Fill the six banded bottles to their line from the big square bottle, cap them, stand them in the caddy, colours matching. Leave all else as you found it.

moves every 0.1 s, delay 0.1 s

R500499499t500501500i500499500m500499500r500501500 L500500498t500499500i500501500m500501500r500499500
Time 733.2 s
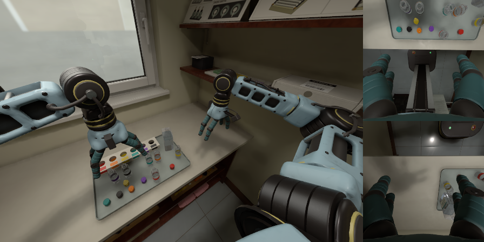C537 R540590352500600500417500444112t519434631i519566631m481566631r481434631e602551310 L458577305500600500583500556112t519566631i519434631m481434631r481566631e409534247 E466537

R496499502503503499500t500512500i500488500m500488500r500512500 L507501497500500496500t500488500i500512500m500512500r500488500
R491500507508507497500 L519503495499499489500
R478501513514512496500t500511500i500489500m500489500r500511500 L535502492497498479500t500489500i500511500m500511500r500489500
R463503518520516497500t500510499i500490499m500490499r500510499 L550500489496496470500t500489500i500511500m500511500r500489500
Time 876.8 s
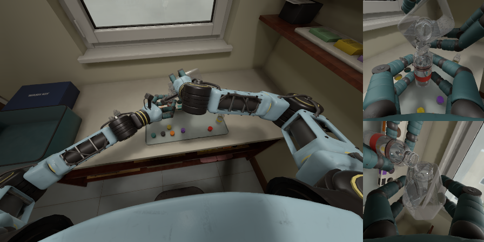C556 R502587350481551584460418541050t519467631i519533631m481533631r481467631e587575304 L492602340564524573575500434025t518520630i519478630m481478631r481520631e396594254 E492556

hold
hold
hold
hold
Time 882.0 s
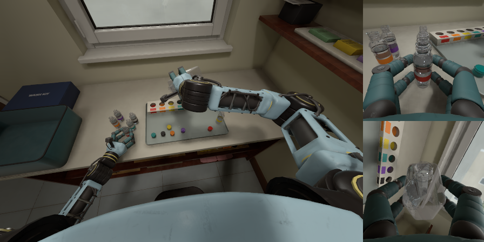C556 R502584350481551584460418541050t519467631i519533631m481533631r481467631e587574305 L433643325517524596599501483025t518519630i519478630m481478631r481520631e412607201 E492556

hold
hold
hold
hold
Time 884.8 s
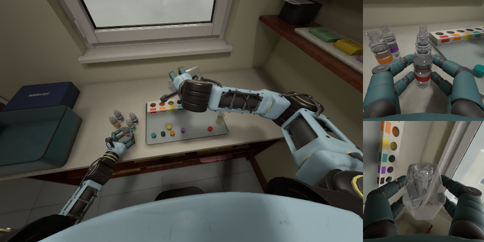C556 R502584350481551584460418541050t519467631i519533631m481533631r481467631e587574305 L433643325517524596599501483025t518519630i519478630m481478631r481520631e412607201 E492556

hold
hold
hold
hold
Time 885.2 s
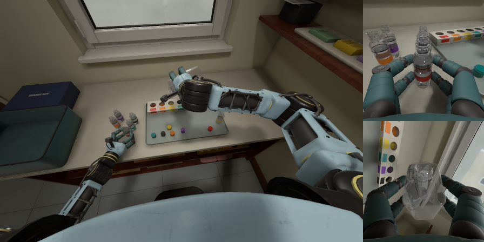C556 R502584350481551584460418541050t519467631i519533631m481533631r481467631e587574305 L433643325517524596599501483025t518519630i519478630m481478631r481520631e412607201 E492556

hold
hold
hold
hold
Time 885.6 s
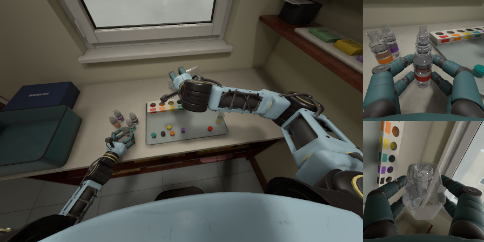C556 R502584350481551584460418541050t519467631i519533631m481533631r481467631e587574305 L433643325517524596599501483025t518519630i519478630m481478631r481520631e412607201 E492556

hold
hold
hold
hold
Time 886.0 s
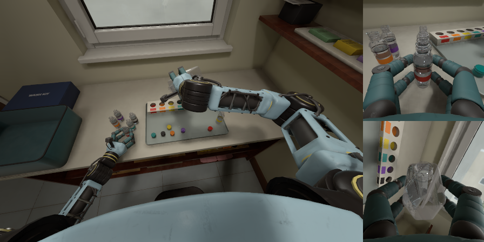C556 R502584350481551584460418541050t519467631i519533631m481533631r481467631e587574305 L433643325517524596599501483025t518519630i519478630m481478631r481520631e412607201 E492556

hold
hold
hold
hold
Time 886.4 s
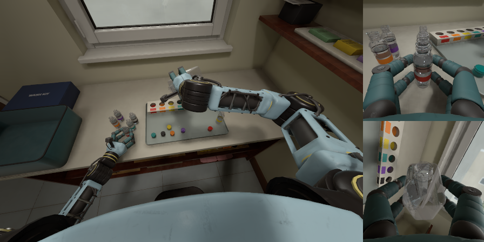C556 R502584350481551584460418541050t519467631i519533631m481533631r481467631e587574305 L433643325517524596599501483025t518519630i519478630m481478631r481520631e412607201 E492556

hold
hold
hold
hold
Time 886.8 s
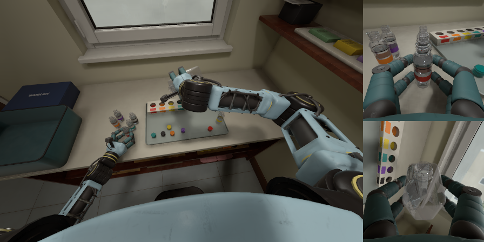C556 R502584350481551584460418541050t519467631i519533631m481533631r481467631e587574305 L433643325517524596599501483025t518519630i519478630m481478631r481520631e412607201 E492556

hold
hold
hold
hold
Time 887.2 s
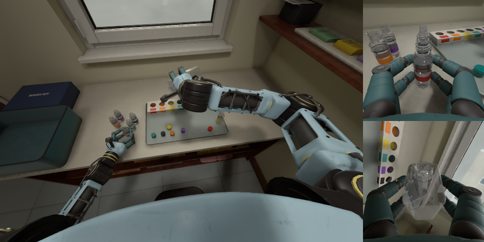C556 R502584350481551584460418541050t519467631i519533631m481533631r481467631e587574305 L433643325517524596599501483025t518519630i519478630m481478631r481520631e412607201 E492556

hold
hold
hold
hold
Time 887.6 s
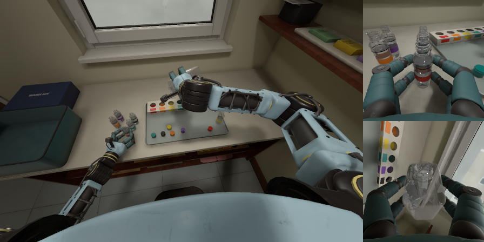C556 R502584350481551584460418541050t519467631i519533631m481533631r481467631e587574305 L433643325517524596599501483025t518519630i519478630m481478631r481520631e412607201 E492556

Lt500486495i500522491m500524490r500477490
Lt500496499i500511497m500511496r500490496
Lt500509501i500495500m500495500r500506500
L500500498t500514501i500488500m500488500r500514500
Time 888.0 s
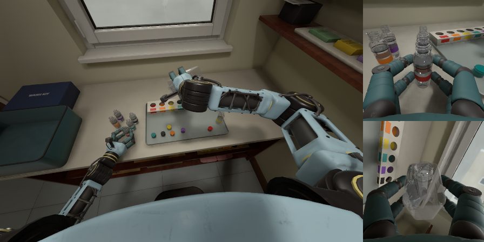C556 R502584350481551584460418541050t519467631i519533631m481533631r481467631e587574305 L433643325517524596599501483027t518521630i519478630m481477631r481521631e412607201 E492556

Lt500514500i500487500m500487500r500514500
Lt500509500m500490500
L501499499t500503500i500496500m500496500r500504500
hold
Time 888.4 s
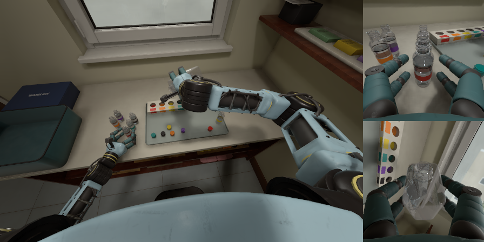C556 R502584350481551584460418541050t519467631i519533631m481533631r481467631e587574305 L433643325517524596598501483053t518535631i519466631m481466631r481534631e412607200 E492556

hold
L500499499t500499500
L499497492
L497494479
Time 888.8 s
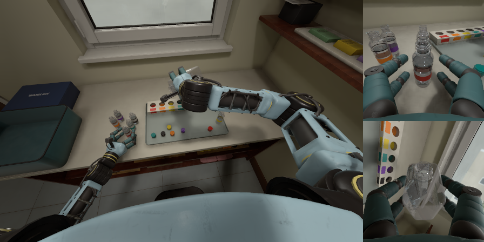C556 R502584350481551584460418541050t519467631i519533631m481533631r481467631e587574305 L433643325517524596598501483053t518534631i519466631m481465631r481534631e412607200 E492556

L497491466
L501488457
L510487460501501500500
L525489472501503500500
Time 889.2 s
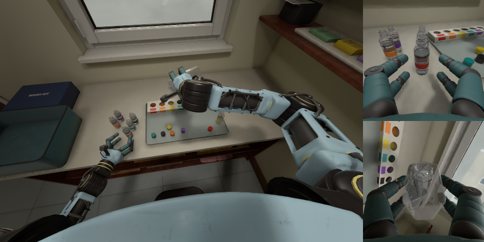C556 R502584350481551584460418541050t519467631i519533631m481533631r481467631e587574305 L433640314517524595598501483052t518534631i519466631m481465631r481534631e414602191 E492556

L543491489500506500500
L561494505500509500500
L573495516500513500500e488519532
L579495521500515500500e482523548
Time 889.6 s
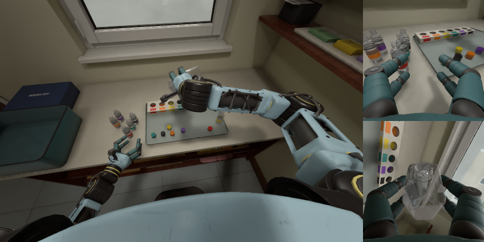C556 R502584350481551584460418541050t519467631i519533631m481533631r481467631e587574305 L448638311523524594597501476052t518534631i519466631m481465631r481534631e417601187 E492556

L581495523500518500500
L581496523500519500500
L581497523499520500500
L582497523500521500500
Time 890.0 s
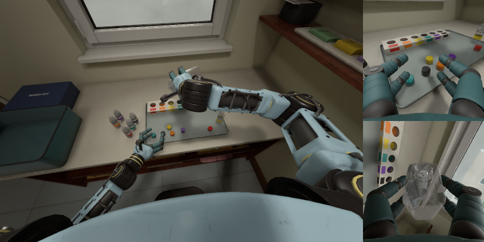C556 R502584350481551584460418541050t519467631i519533631m481533631r481467631e587574305 L476636319541524588591500458052t518534631i519466631m481465631r481534631e413609204 E492556

L582497523500522500500
L582497524500522500500e509506585
L582497524500521500500e517500586
L581497524500520499500e527495583
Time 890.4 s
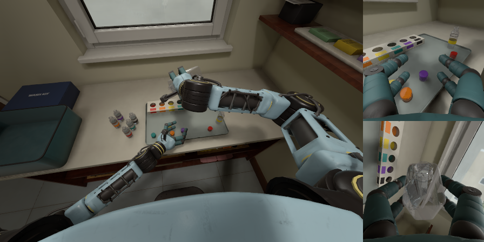C556 R502584350481551584460418541050t519467631i519533631m481533631r481467631e587574305 L501635326558523578580500440052t518534631i519466631m481465631r481534631e415615230 E492556

L581497524501518499500e536491576
L580497524501516499500e546488569
L575501523501513500500
L564508521500510500500
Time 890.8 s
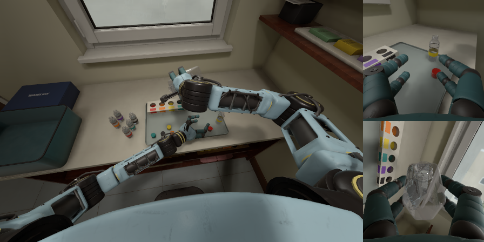C556 R502584350481551584461418541050t519467631i519533631m481533631r481467631e587574305 L533635335575521563565500424052t518534631i519466631m481465631r481534631e427614255 E492556

L549515518
L532520514500503501500
L518518509
L507512504
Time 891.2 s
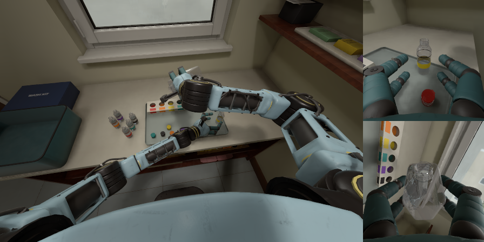C556 R498580349481551584461418541050t519467631i519533631m481533631r481467631e582570304 L544635340579521558559500419052t518534631i519466631m481465631r481534631e440607264 E492556

L502505501
hold
hold
hold
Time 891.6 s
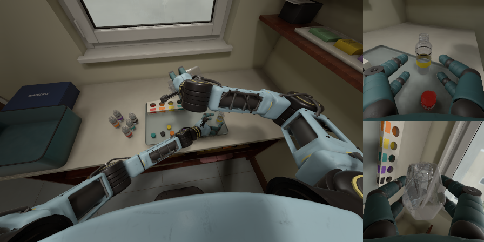C556 R502584350481551584461418541050t519467631i519533631m481533631r481467631e587574305 L550642342579521558559500419052t518534631i519466631m481465631r481534631e448611265 E492556

hold
hold
hold
hold
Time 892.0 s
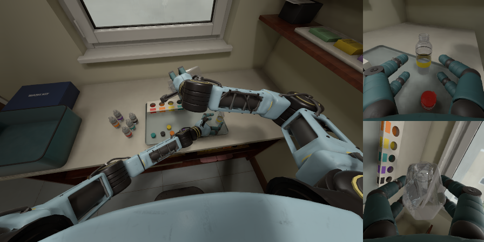C556 R502584350481551584461418541050t519467631i519533631m481533631r481467631e587574305 L550642342579521558559500419052t518534631i519466631m481465631r481534631e448611265 E492556

hold
hold
hold
hold
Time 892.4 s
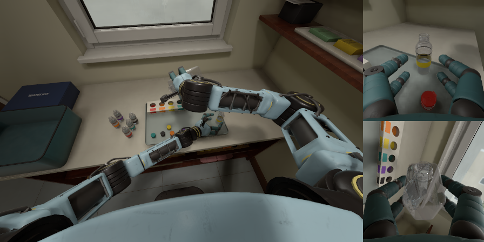C556 R502584350481551584461418541050t519467631i519533631m481533631r481467631e587574305 L550642342579521558559500419052t518534631i519466631m481465631r481534631e448611265 E492556

hold
hold
hold
hold
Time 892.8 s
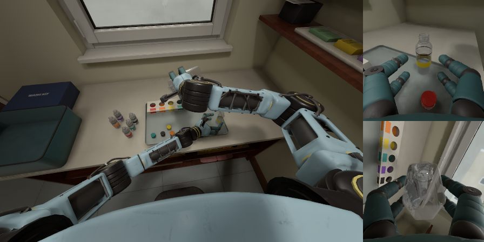C556 R502584350481551584461418541050t519467631i519533631m481533631r481467631e587574305 L550642342579521558559500419052t518534631i519466631m481465631r481534631e448611265 E492556

hold
hold
hold
hold
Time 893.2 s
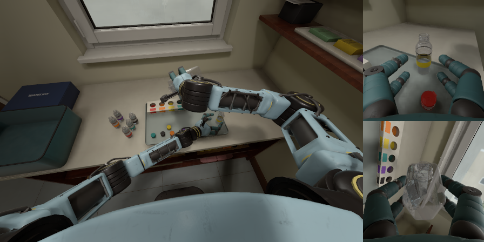C556 R502584350481551584461418541050t519467631i519533631m481533631r481467631e587574305 L550642342579521558559500419052t518534631i519466631m481465631r481534631e448611265 E492556

hold
hold
hold
hold
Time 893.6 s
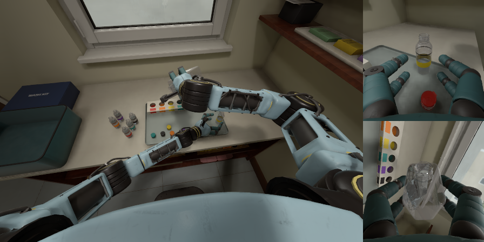C556 R502584350481551584461418541050t519467631i519533631m481533631r481467631e587574305 L550642342579521558559500419052t518534631i519466631m481465631r481534631e448611265 E492556

hold
hold
hold
hold
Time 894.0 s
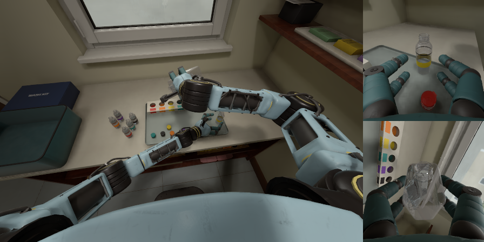C556 R502584350481551584461418541050t519467631i519533631m481533631r481467631e587574305 L550642342579521558559500419052t518534631i519466631m481465631r481534631e448611265 E492556

hold
hold
hold
hold
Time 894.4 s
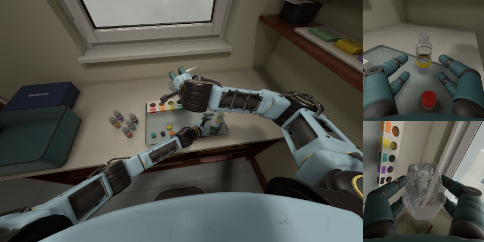C556 R502584350481551584461418541050t519467631i519533631m481533631r481467631e587574305 L550642342579521558559500419052t518534631i519466631m481465631r481534631e448611265 E492556

hold
hold
hold
L507501504t500495500i500505500m500505500r500495500
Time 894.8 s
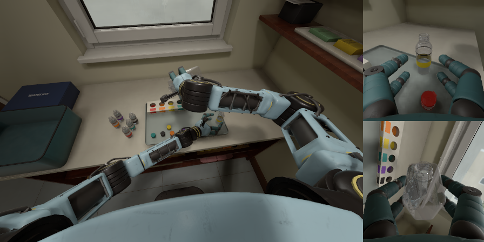C556 R502584350481551584461418541050t519467631i519533631m481533631r481467631e587574305 L550642342579521558559500419052t518534631i519466631m481465631r481534631e448611265 E492556

L515502510500501499500
L519503513m500505500r500495500
L517502511t500498500i500503500m500503500r500496500
L511501507t500493499i500510498m500510498r500490498
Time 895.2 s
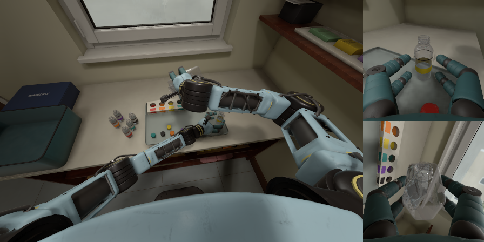C556 R502584350481551584461418541050t519467631i519533631m481533631r481467631e587574305 L555643346580521557558500419043t518529631i519470631m481470631r481530631e454609267 E492556

Lt500498500i500503500m500504500r500496500
Lt500501500i500500501m500500501r500501500
Lt500503501r500504501
hold
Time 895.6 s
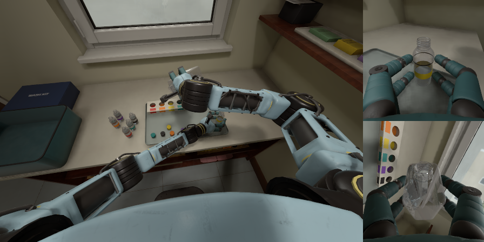C556 R502584350481551584461418541050t519467631i519533631m481533631r481467631e587574305 L557643347580521557558499419036t518527631i519474630m481474631r481525630e458607268 E492556

Lm500498500
Li500499500
hold
hold
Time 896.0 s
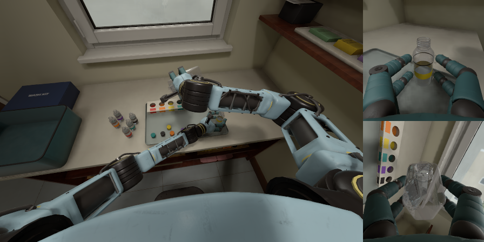C556 R498580349481551584461418541050t519467631i519533631m481533631r481467631e583570304 L553640346580521557558499419041t518529631i519472631m481471631r481528631e454603268 E492556

hold
hold
hold
hold
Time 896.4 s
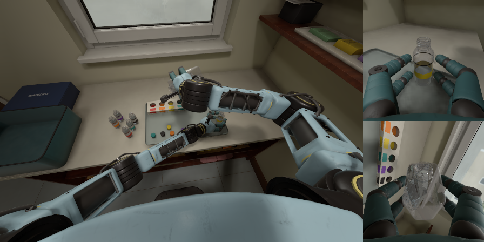C556 R502584350481551584461418541050t519467631i519533631m481533631r481467631e587574305 L557643347580521557558499419041t518529631i519471631m481471631r481528631e458607268 E492556

Lt500495500i500505500m500505500r500495500
hold
Lt500495500i500505500m500505500r500495500
Lt500494500i500505500m500505500r500495500
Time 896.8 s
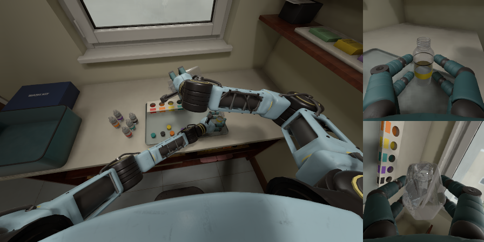C556 R502584350481551584461418541050t519467631i519533631m481533631r481467631e587574305 L557643347580521557558499419033t518524631i519475631m481475631r481524631e458607268 E492556

Lt500494500i500505500m500505500r500495500
Lt500497499i500505499m500505499r500496499
Lt500492497i500515495m500515495r500486495
Lt500485494i500525490m500524490r500477491
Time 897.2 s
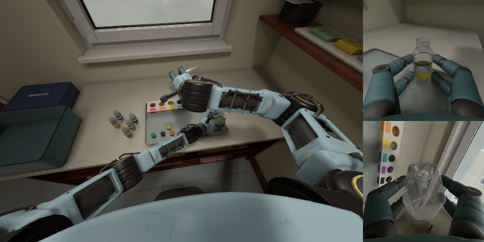C556 R502584350481551584461418541050t519467631i519533631m481533631r481467631e587574305 L557643347580521557558499419029t518522631i519476632m481476632r481522631e458607268 E492556

Lt500483493i500527488m500527488r500474489
Li500526489m500526489
Lm500525490
hold
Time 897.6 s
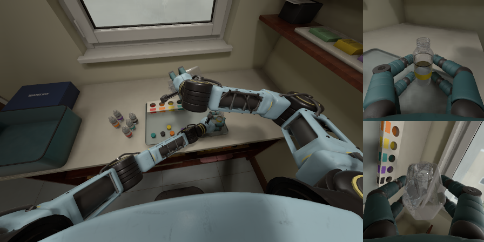C556 R502584350481551584461418541050t519467631i519533631m481533631r481467631e587574305 L557643347580521557558499419025t518520630i519479631m481479630r481521631e458607268 E492556

hold
hold
L499497499
L496489498
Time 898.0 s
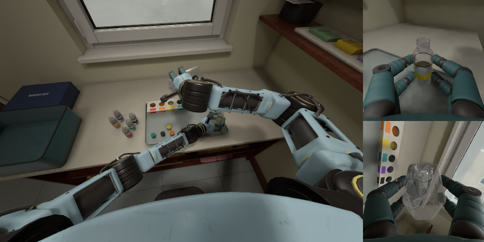C556 R502584350481551584461418541050t519467631i519533631m481533631r481467631e587574305 L557643347580521557558499419025t518520630i519479631m481479630r481521631e458607269 E492556

L491480496
L476475491500498500500
L460475484500497500500
L446476478500496500500
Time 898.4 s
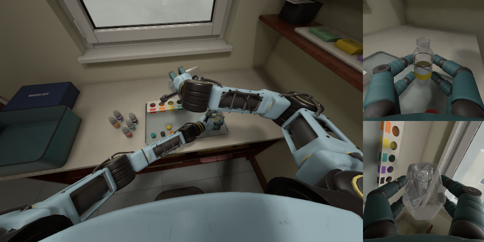C556 R498580349481551584461418541050t519467631i519533631m481533631r481467631e582570304 L550635345579521557559500419025t518520630i519479631m481479630r481521631e447604269 E492556

L439477476500496500500e433505482
L436478475499495501500e434500479
L435478476499494501500e437496475
L435477477499493501500e441492472
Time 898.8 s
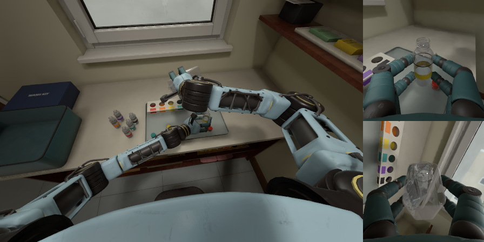C556 R502584350481551584461418541050t519467631i519533631m481533631r481467631e587574305 L535631339576522561563500422025t518520630i519479631m481479630r481521631e429610264 E492556

L435475480499493500500e444488471
L435471487499493500500e447481476
L437468495499493500500e450473482
L440465504500494501500
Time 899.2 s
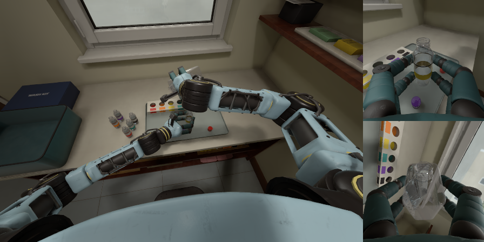C556 R502584350481551584461418541050t519467631i519533631m481533631r481467631e587574305 L510621332569525568570499429025t518520630i519479631m481479630r481521631e409606254 E492556

L445464511500495501500
L457466515500496500500
L470469516500497500500
L487475515
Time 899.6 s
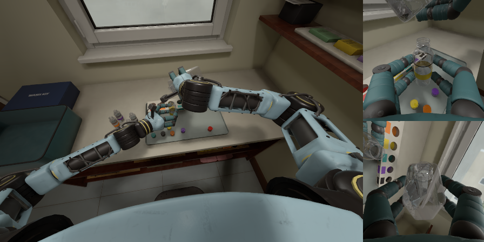C556 R502584350481551584460418541050t519467631i519533631m481533631r481467631e587574305 L492610336565526571574499433025t518520630i519479631m481479630r481521631e395595252 E492556

L500481514t500486495r500475489
L505488509
hold
hold
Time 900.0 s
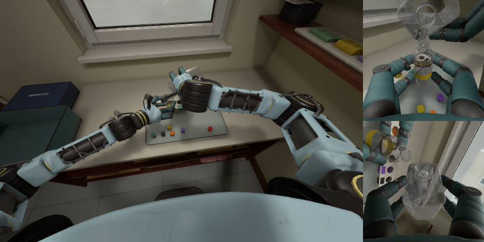C556 R502584350481551584460418541050t519467631i519533631m481533631r481467631e587574305 L491604341565526572575499433025t518520630i519479631m481479630r481521631e393590256 E492556

hold
hold
hold
L501500499
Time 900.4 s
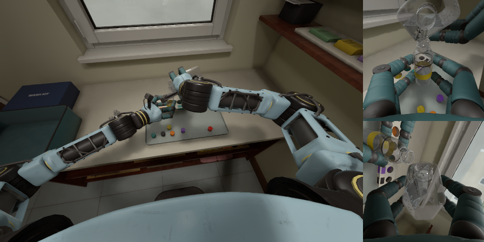C556 R502584350481551584460418541050t519467631i519533631m481533631r481467631e587574305 L491604341565526572575499433025t518520630i519479631m481479630r481521631e394590256 E492556

hold
hold
hold
L501499499
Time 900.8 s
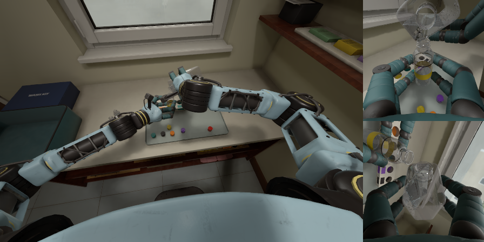C556 R502584350481551584460418541050t519467631i519533631m481533631r481467631e587574305 L491604341564526572575499433025t518520630i519479631m481479630r481521631e394590256 E492556

hold
hold
hold
hold
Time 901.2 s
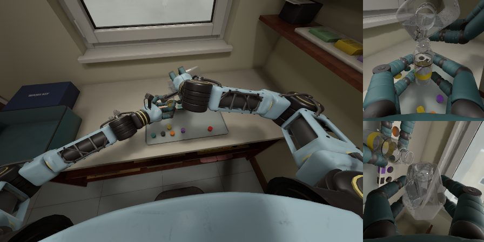C556 R502584350481551584460418541050t519467631i519533631m481533631r481467631e587574305 L491604341564526572575499433025t518520630i519479631m481479630r481521631e394590256 E492556

hold
hold
hold
hold
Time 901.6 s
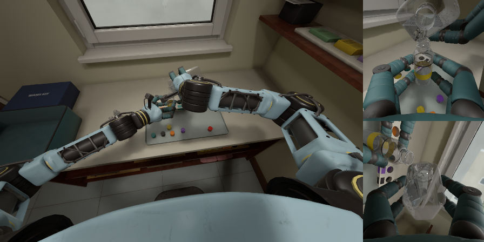C556 R502584350481551584460418541050t519467631i519533631m481533631r481467631e587574305 L491604341565526572575499433025t518520630i519479631m481479630r481521631e394590256 E492556

hold
hold
hold
hold
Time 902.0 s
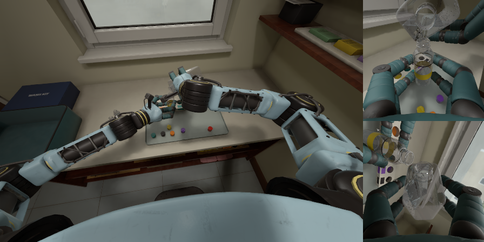C556 R502584350481551584460418541050t519467631i519533631m481533631r481467631e587574305 L491604341565526572575499433025t518520630i519479631m481479630r481521631e394590256 E492556

hold
hold
hold
hold
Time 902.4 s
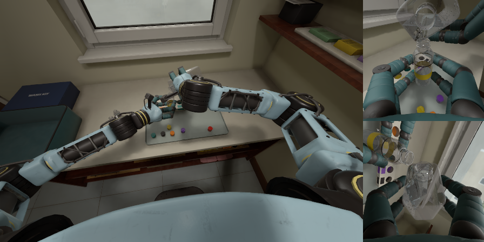C556 R502584350481551584460418541050t519467631i519533631m481533631r481467631e587574305 L491604341565526572575499433025t518520630i519479631m481479630r481521631e394590256 E492556

hold
hold
hold
hold
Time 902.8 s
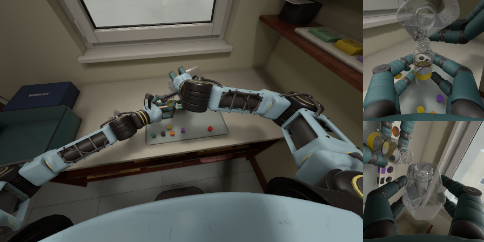C556 R502584350481551584460418541050t519467631i519533631m481533631r481467631e587574305 L491604341565526572575499433025t518520630i519479631m481479630r481521631e394590256 E492556

hold
hold
hold
hold
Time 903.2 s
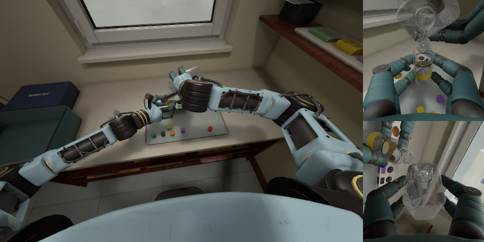C556 R502584350481551584460418541050t519467631i519533631m481533631r481467631e587574305 L491604341565526572575499433025t518520630i519479631m481479630r481521631e394590256 E492556

hold
hold
hold
hold
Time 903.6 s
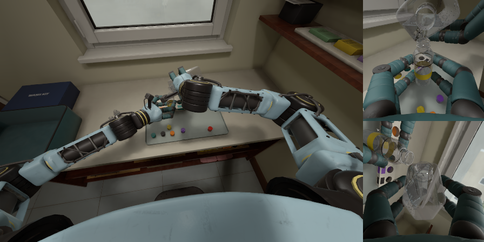C556 R502584350481551584460418541050t519467631i519533631m481533631r481467631e587574305 L491604341565526572575499433025t518520630i519479631m481479630r481521631e394590256 E492556

hold
hold
hold
hold
